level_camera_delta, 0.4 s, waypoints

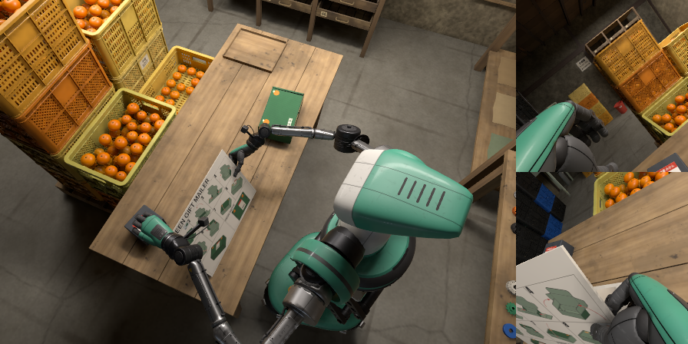R -91 1252 635, -20 37 -91, -78 50 38, 0, tips 15 36 124, 21 50 125, 4 53 125, -13 51 122, -27 53 109. L -332 1044 344, -44 85 31, 69 53 -48, 36, tips 15 -21 125, 21 -72 126, 4 -73 125, -12 -73 122, -27 -75 109. Base. Camera 1409, 1 89 46, 100 -1 0

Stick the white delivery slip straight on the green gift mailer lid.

R509500519500499500499t502523492i500491496m500496498r501494498l500496500 L500501500t500501500i500500500m500499500r500500500l500500500
